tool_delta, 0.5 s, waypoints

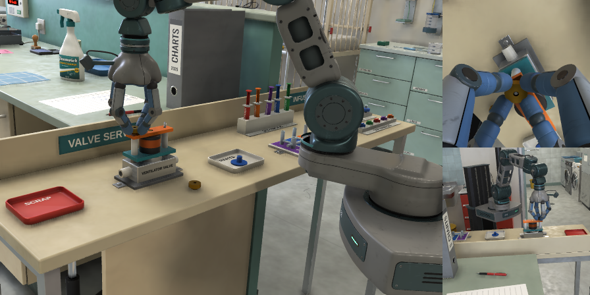R -168 307 999, 0 100 0, 51 0 86, 20, tips 0 -20 156, 19 0 156, 0 20 157, -20 0 157. Base. Camera 439, 2 33 94, 100 -6 0

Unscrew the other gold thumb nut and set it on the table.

R500500499500500463484t500523486i466500477m500465475r535500475 B500500500
